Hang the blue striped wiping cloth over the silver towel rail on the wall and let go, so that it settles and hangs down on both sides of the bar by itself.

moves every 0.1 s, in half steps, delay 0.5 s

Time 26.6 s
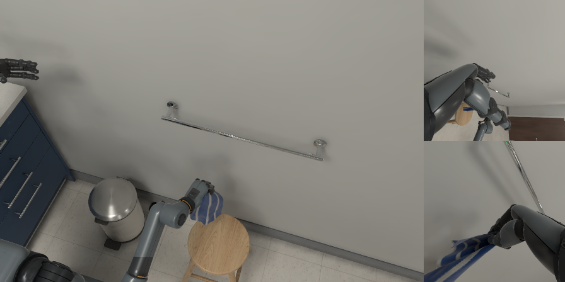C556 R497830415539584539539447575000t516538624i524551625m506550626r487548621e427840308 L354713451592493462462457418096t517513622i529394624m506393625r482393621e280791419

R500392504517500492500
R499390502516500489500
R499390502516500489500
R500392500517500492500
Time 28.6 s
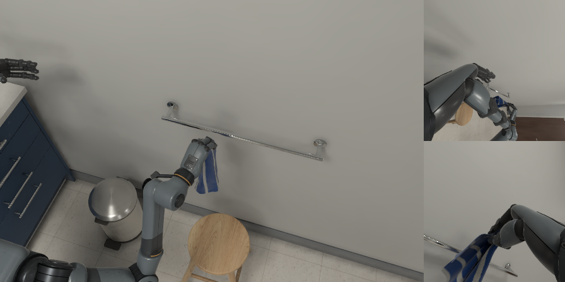C556 R497755417544553573528415545000t516538624i524550625m506550626r487548621e445824326 L354713451592493462463457418096t517513622i529394624m506393625r482393621e280790419

hold
hold
hold
hold
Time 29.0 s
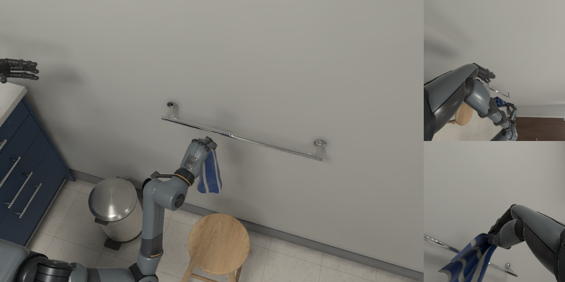C556 R497755417544553573528415545000t516538624i524550625m506550626r487548621e445824326 L354713451592493462463457418096t517513622i529394624m506393625r482393621e280790419

hold
hold
hold
hold
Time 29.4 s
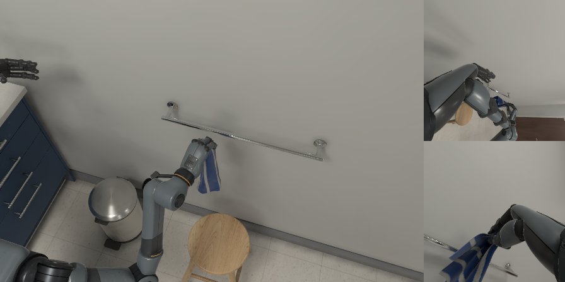C556 R497755417544553573528415545000t516538624i524550625m506550626r487548621e445824326 L354713451592493462463457418096t517513622i529394624m506393625r482393621e280791419

hold
hold
hold
hold
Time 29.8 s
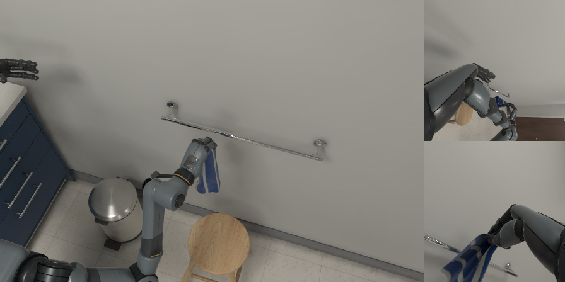C556 R497755417544553573528415545000t516538624i524550625m506550626r487548621e445824326 L354713451592493462463457418096t517513622i529394624m506393625r482393621e280791419

hold
hold
hold
hold
